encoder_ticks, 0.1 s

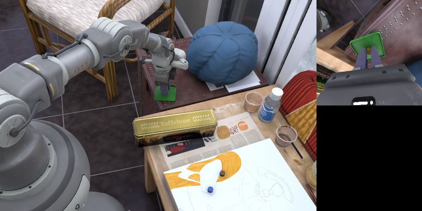R joints -85 95 -2 41 -7 42 78, 110 623 11, 11 2 -99, -21 98 0, 16. Torso joints 91. Camera 466 -187 1021, -27 56 -78, 89 46 2
1076,3128,2031,2515,1971,2531,2940,16,91

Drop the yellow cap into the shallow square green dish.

1080,3138,2035,2500,1975,2537,2939,38,91
